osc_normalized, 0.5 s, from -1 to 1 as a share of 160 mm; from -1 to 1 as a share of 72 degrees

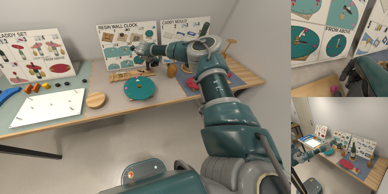R 728 -208 25, 0 -1 -100, 64 -77 0, 12, tips 17 28 106, 18 66 108, 7 43 74, -10 40 66, -22 39 59. Base. Head -14 53. Camera 127 -20 493, 58 -14 -80, -24 -97 0

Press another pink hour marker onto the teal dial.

[0.000, 0.002, -0.096, 0.000, 0.000, 0.000, 0.75, 0.000, 0.000, 0.000, 0.000, 0.000, 0.000, 0.000, 0.000, 0.000, 0.000, 0.000, 0.000, 0.000, 0.000, 0.000, 0.000, 0.000, 0.000, 0.000, 0.000]
